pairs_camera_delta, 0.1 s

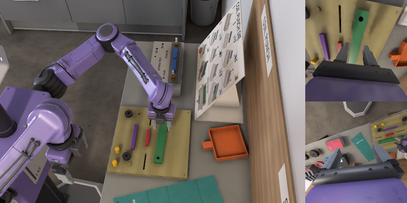R -205 159 882, 6 58 82, 23 -80 55, 94. L 38 93 1289, 6 59 81, 99 10 -14, 45. Base. Camera 1148, -6 -59 -81

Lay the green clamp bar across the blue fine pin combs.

L: position x=+1 y=+8 z=+12 | base forward=+0 left=+0 turn_left=+0.0
